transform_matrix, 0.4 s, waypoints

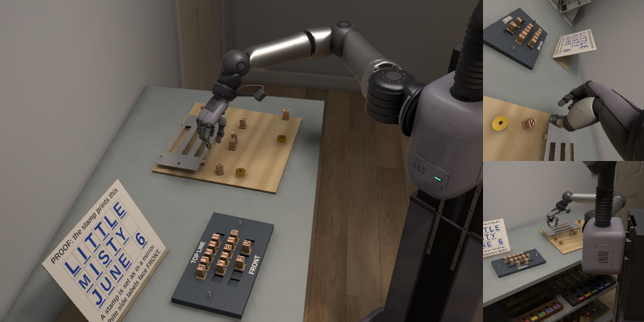R 316 -483 117, 0 0 -100, 99 13 0, 11, tips 12 22 105, 13 56 105, 5 37 62, -8 33 55. Base. Camera 1001 448 935, -51 -61 -61, -77 64 0
matrix: -0.132 0.991 0.000 0.316 0.991 0.132 0.002 -0.483 0.002 0.001 -1.000 0.117; gripper: 0.011; thumb: 0.012 0.022 0.105; index: 0.013 0.056 0.105; middle: 0.005 0.037 0.062; ring: -0.008 0.033 0.055
base: 0.000 0.000 0.000

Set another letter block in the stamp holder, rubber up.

matrix: -0.625 0.781 -0.003 0.196 0.781 0.625 0.001 -0.563 0.003 -0.002 -1.000 0.080; thumb: 0.013 0.022 0.105; middle: 0.005 0.036 0.062
